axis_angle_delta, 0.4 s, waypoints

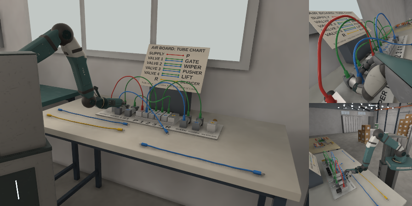R 184 -608 70, 66 -61 -43, -66 -75 5, 3, tips 18 34 106, 18 58 108, 7 46 63. Base. Camera -1042 44 502, 76 -58 -29, -59 -80 4

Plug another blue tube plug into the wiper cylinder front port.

position: 0.0 0.0 -0.3; rotation: -0.57 0.80 0.21 0.2; gripper: 0.1; thumb: 0.0 1.3 -0.7; index: 0.3 -1.3 -0.8; middle: 0.0 0.0 -0.1
base: -0.1 0.0 0.0
